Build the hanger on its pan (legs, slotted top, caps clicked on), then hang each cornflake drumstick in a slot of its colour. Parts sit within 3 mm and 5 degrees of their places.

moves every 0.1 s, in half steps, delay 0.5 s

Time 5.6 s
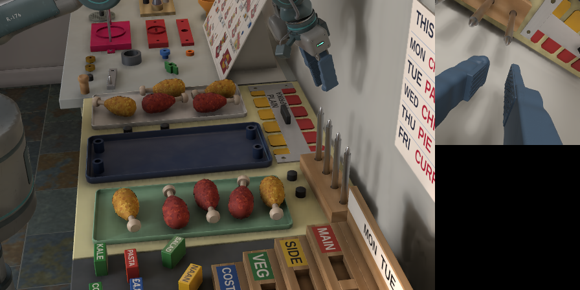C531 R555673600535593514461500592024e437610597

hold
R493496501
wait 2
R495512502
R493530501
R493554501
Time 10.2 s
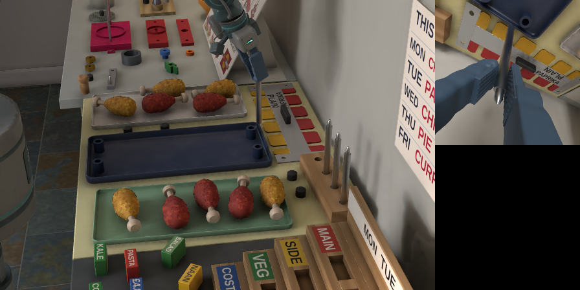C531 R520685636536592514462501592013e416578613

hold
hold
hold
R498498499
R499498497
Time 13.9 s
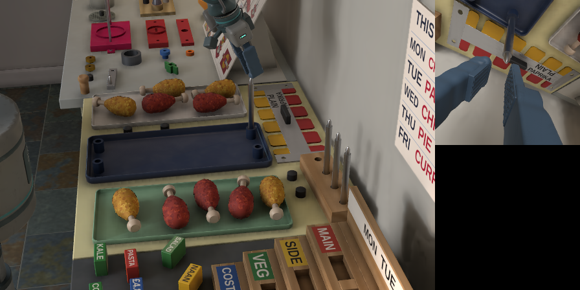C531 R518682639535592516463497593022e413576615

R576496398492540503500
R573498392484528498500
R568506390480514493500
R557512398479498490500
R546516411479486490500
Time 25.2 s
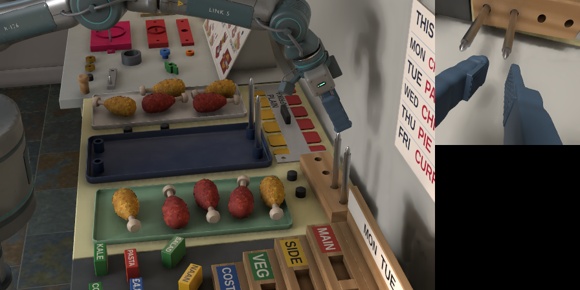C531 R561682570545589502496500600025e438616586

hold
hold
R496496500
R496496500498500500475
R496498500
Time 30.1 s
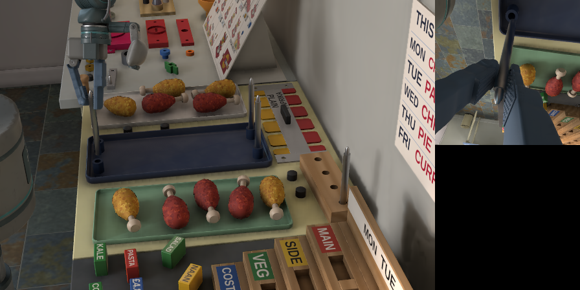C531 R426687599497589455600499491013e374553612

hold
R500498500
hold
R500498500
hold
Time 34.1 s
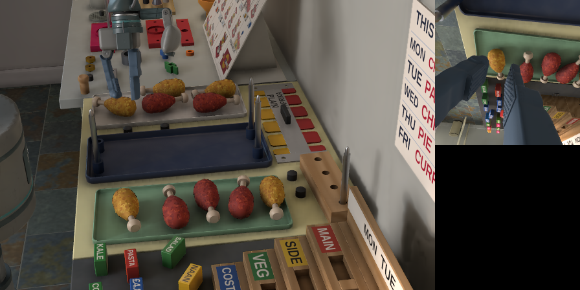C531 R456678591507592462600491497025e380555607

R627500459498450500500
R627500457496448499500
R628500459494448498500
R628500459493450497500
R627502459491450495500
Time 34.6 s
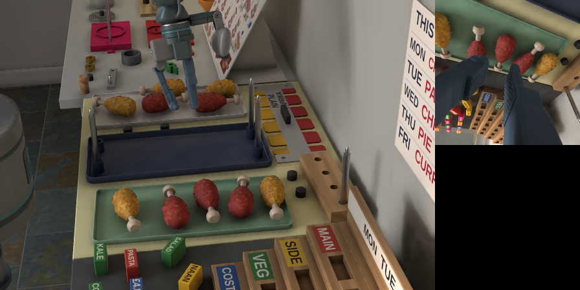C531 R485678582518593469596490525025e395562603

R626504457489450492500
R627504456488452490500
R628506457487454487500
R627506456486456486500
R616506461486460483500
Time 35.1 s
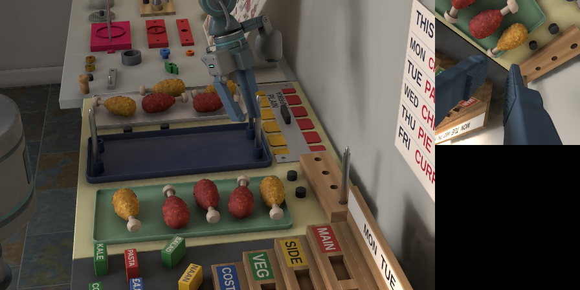C531 R522679570530592476574493567025e416579595

R600506465487466485500
R571504477489476487500
R544506486492486490500
R519500495
R504498499499498496500
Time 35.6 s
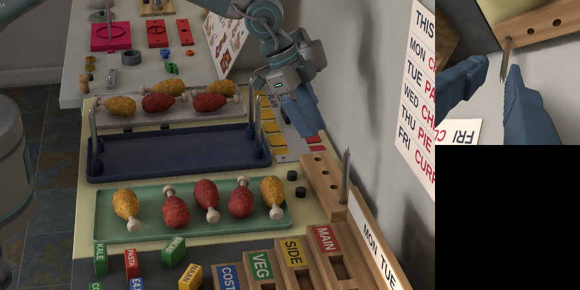C531 R551680559545587481545497589025e429597589

hold
hold
hold
R497498503
R495506504
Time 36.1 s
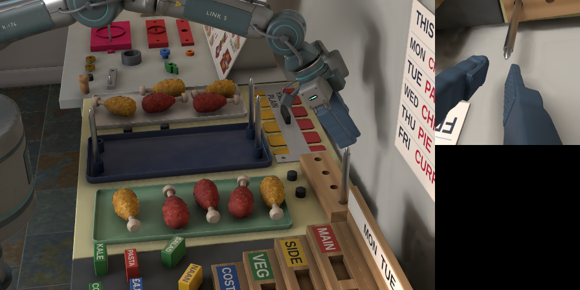C531 R565682555554583482531500595025e437614584

R496518506
R494538506
R494558506
R493562504
R494548502
R494528500
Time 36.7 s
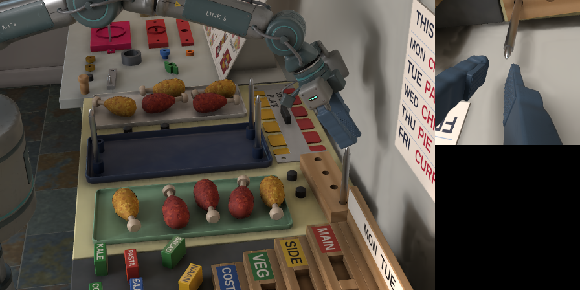C531 R565682555554582483531500595025e437614584

R496510499
hold
hold
R496496501500500500475
R496496499
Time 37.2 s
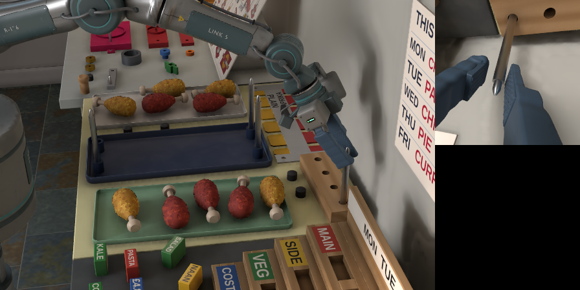C531 R565696555554582483531500595025e439618584

hold
hold
hold
hold
hold
hold
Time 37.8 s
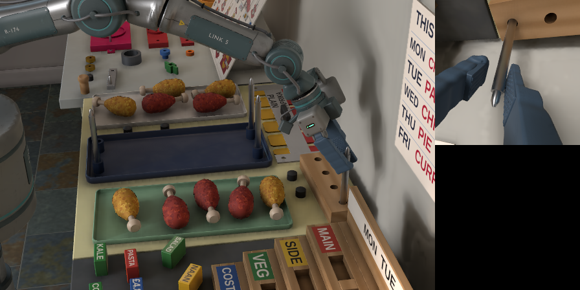C531 R565697555554582483531500595025e439619584

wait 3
R494494502
R492494502
hold
R494494502
hold
hold
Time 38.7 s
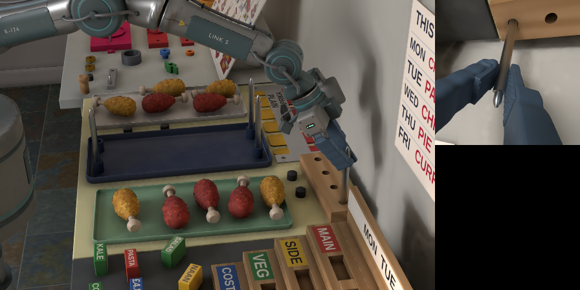C531 R565697555554582483531500595013e439619584

R496482501
R494464502
R493440504
R483428507501502502500
R459428522502510506500
R428442538503520510500
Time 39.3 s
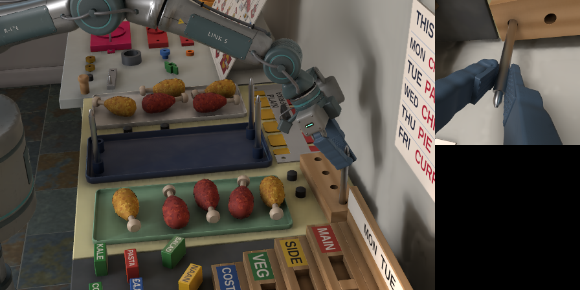C531 R564697555554582483531500595013e439618584

R402464554502528512500
R387482562501532514500
R380496564502534514500
R380502563502534512500
R378504561501532509500
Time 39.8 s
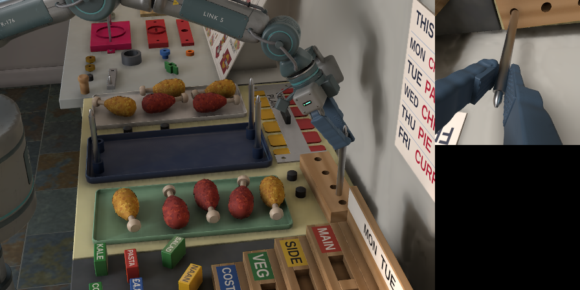C531 R559683558551584481535500594013e433603588

R380506562500532507500
R378506561498532504500
R378506560498530501500
R378506559499528499500
R379506558499528499500
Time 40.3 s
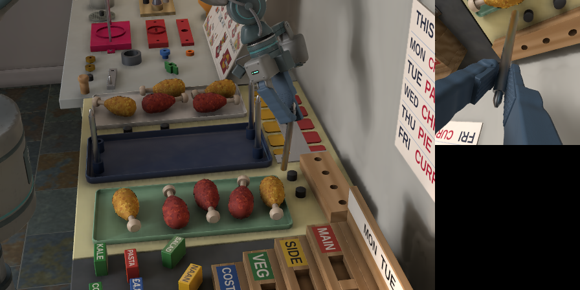C531 R534680571538588471557502582013e422585597

R379508559497528497500
R380510558498528496500
R379508558498526496500
R378508557498524496500
R377508556498522496500
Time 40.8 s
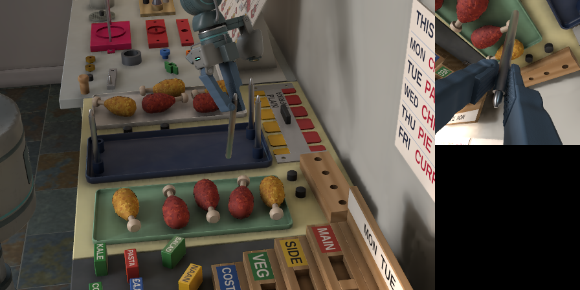C531 R504682586529588462576503565013e407571606

R376508555497522496500
R378506553496520498500
R378508553496518498500
R376508551496518500500
R377506550497516501500
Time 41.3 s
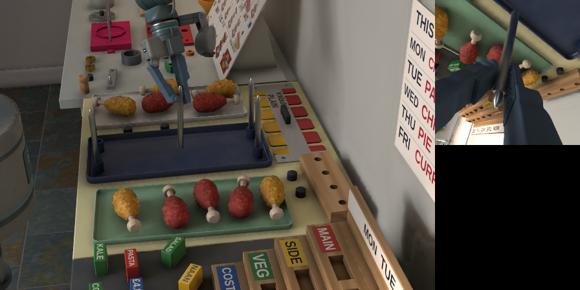C531 R474684601523586455589500546013e393562615

R385506546497514503500
R399508540498512501500
R426508530498510501500
R452506519
R475504509
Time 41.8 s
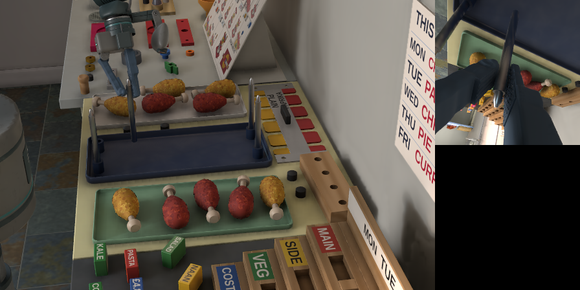C531 R444686614518584448595498531013e381557622

hold
hold
hold
hold
hold
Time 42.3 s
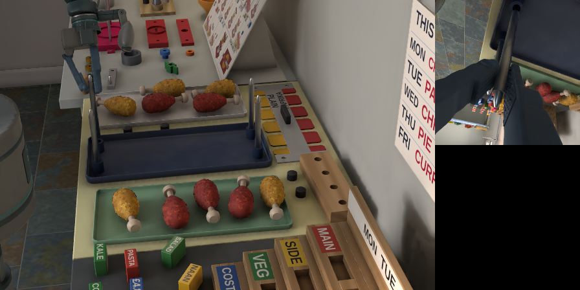C531 R421688624513582445597499522013e373555627

R501498496
hold
R501500496
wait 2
R502506500500500498500
R506514499499500496500
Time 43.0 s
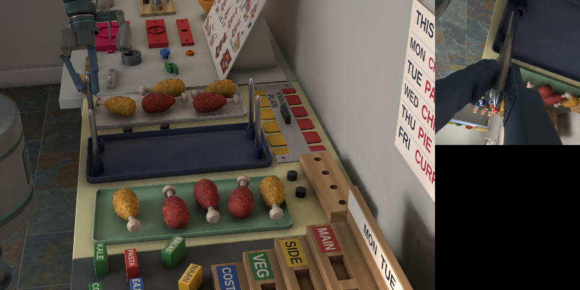C531 R421689624513583445597500522013e373555627

R504524499
R500530500
R498534500
R498532498
R498520498
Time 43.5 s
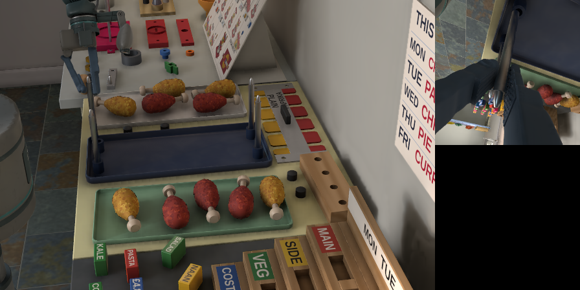C531 R422690623513583445597499522013e374556628

hold
hold
R498498500502500500510
R498498500500500500509
hold
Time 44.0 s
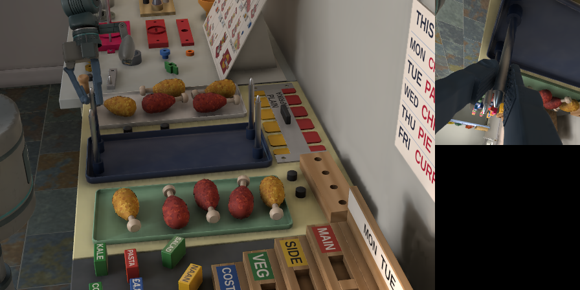C531 R422698624514582445597498522013e380560633

hold
hold
hold
R500484498
R502466498502500500540
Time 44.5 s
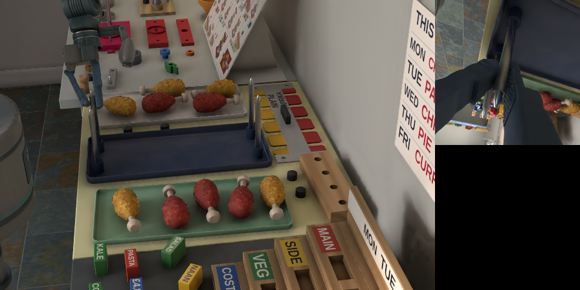C531 R422699624514582444597498522022e381560634

R502434498502500500540
R506410501502498500540
R526406510503492505540
R555418520506484510522
R590440535511474515500
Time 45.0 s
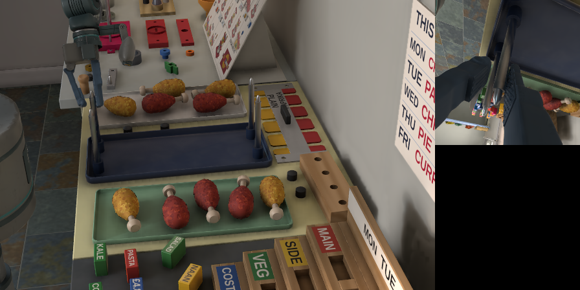C531 R423697624514582445597498522022e380560633

R612458546514468517500
R623472549514462514500
R625478550515458511500
R625480550514454508500
R627482551513452506500
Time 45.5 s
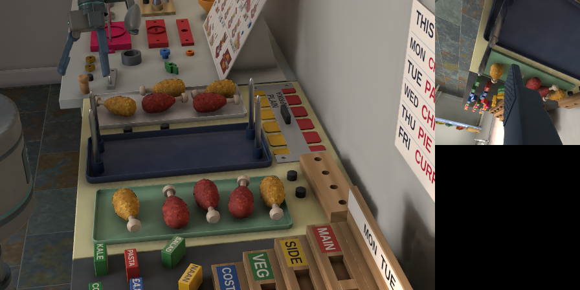C531 R430677627515585449595501530084e369553622

R628484551512450504500
R627486551511448502500
R628496551510448502500
R627508551508450501500
R625526551507450500500
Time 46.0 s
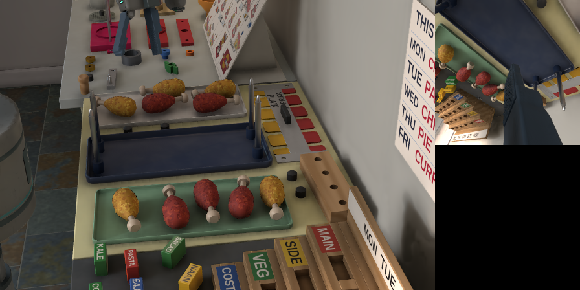C531 R465670641520593468576507565084e382558624

R621540549506452499500
R611556547506456500500
R605570544504460501500
R599582541502462501500
R593592540502464502500
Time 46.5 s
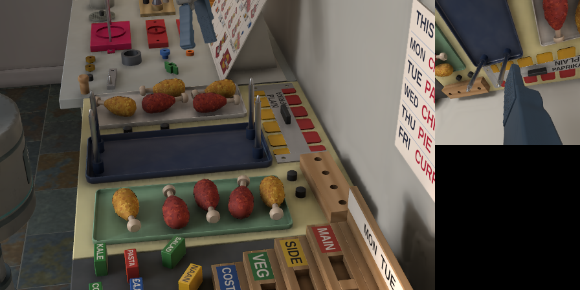C531 R495669653526595483544504590084e397567627

R585600537502468502500
R576606532502470500500
R560608526502476500500
R543602518502482500500
R523578512502490498500
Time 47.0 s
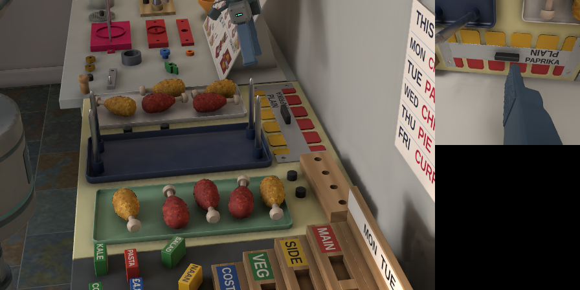C531 R523686664527596496508502600084e419588633

R507552505
R500522502
hold
R496500499
hold
